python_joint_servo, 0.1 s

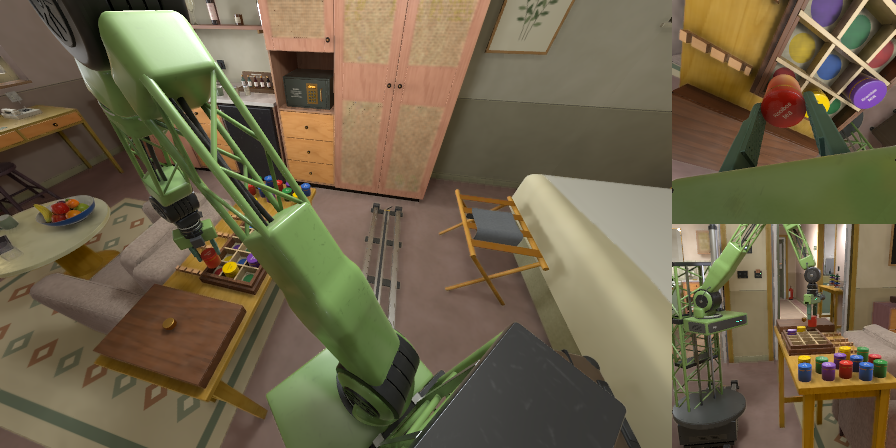R joints -20 33 122 0 24 25, 670 223 116, 0 0 -100, -8 -100 0, 49. Torso joints 609. Base. Camera 7 147 754, 58 -42 -70, -59 -81 0
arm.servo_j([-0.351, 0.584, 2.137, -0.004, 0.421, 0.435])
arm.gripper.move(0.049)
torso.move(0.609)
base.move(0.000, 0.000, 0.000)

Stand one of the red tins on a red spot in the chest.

arm.servo_j([-0.351, 0.590, 2.139, -0.004, 0.413, 0.436])
arm.gripper.move(0.039)
